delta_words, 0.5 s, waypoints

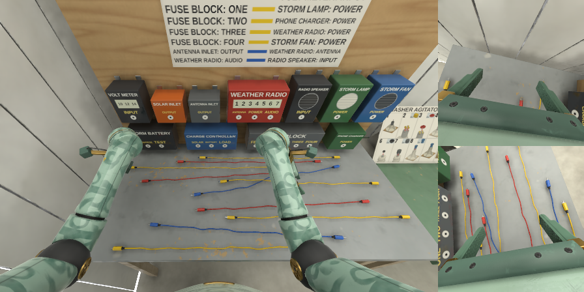R 271 525 337, 58 81 0, -1 0 -100, 110. L -385 525 337, -58 81 0, -1 0 100, 110. Base. Head 0 47. Camera 1476, 0 74 68, 100 0 0

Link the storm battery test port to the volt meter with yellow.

R right 0 L right 0 B559514501
